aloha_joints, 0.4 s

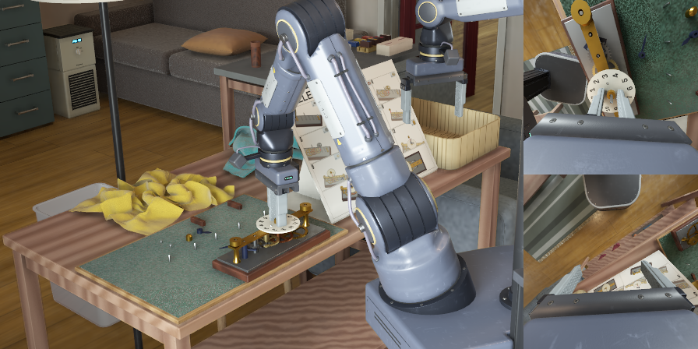R joints -34 26 -5 87 -16 77 35, 443 -42 1048, 0 0 -100, 0 100 0, 110. L joints -2 19 -17 113 -20 46 -82, 404 319 884, -1 0 -100, 99 14 -1, 23. Torso joints 471. Base. Camera -1151 777 1632, 89 -25 -37, -28 -96 -4
[-0.037, 0.323, -0.294, 1.964, -0.355, 0.808, -1.428, 0.21, -0.601, 0.450, -0.079, 1.521, -0.271, 1.350, 0.610, 1.00, 0.471, 0.000, 0.000, 0.000]

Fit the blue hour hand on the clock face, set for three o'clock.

[-0.062, 0.266, -0.285, 1.934, -0.361, 0.898, -1.411, 0.21, -0.601, 0.449, -0.079, 1.521, -0.271, 1.350, 0.609, 1.00, 0.471, 0.000, 0.000, 0.000]
